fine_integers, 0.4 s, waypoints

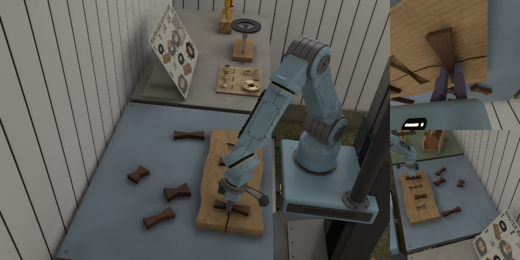R 368 361 52, 9 0 -100, 12 99 1, 12. Camera 388 1124 970, 9 -76 -64, -99 -14 3
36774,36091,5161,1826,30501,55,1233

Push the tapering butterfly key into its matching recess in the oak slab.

36770,36096,5014,1827,30618,25,0
